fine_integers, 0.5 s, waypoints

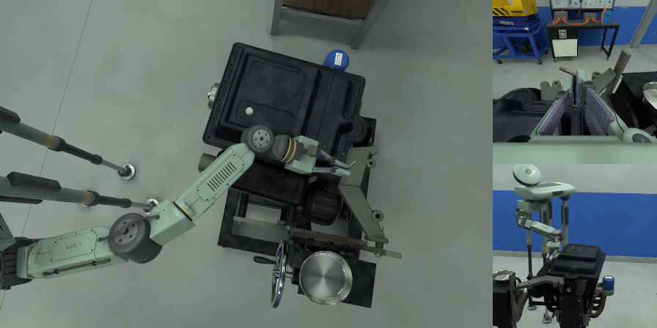R 506 833 1027, 72 62 -32, 65 -76 0, 4. Camera 476 552 1885, -14 9 -99, 56 83 0
50618,83255,102667,-21267,-7827,-15239,390

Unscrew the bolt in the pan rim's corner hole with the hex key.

50650,83251,101925,-21194,-7919,-15189,0
